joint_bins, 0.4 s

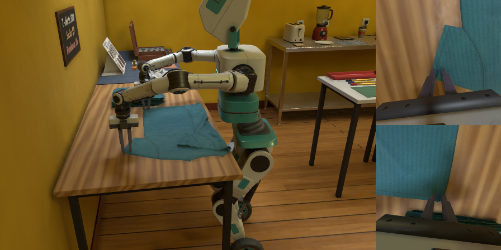R joints 84 42 -92 73 -92 83 -66, 559 -294 15, 1 0 -100, 99 13 1, 21. L joints 100 26 -124 61 -67 69 -53, 591 242 14, 0 0 -100, -99 -14 0, 23. Torso joints 330. Base. Camera 293 1577 734, 0 -91 -41, -100 0 -2

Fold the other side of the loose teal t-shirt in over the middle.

128 131 128 132 128 128 129 25 130 130 127 134 127 126 132 26 128 128 128 128
